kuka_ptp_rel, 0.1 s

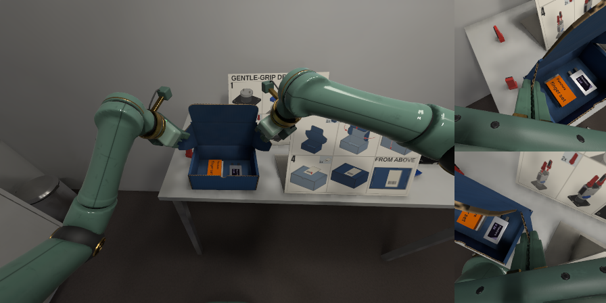R joints 90 36 -79 108 96 -100 61, 538 -118 183, 44 12 -89, 60 -78 19, 2. L joints 42 17 -19 117 73 -118 31, 550 136 181, 61 -35 -71, -64 -75 -19, 2. Torso joints 352. Base. Head 0 45. Camera 142 0 511, 71 0 -70, 0 -100 0

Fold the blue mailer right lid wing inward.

R: PTP_REL {A1 0.69, A2 -0.96, A3 -0.53, A4 -1.08, A5 1.09, A6 -0.82, A7 3.56}
R: GRIP(3.0)
L: PTP_REL {A1 0.58, A2 -0.84, A3 -0.52, A4 -0.33, A5 -0.44, A6 -1.90, A7 4.23}
L: GRIP(3.1)
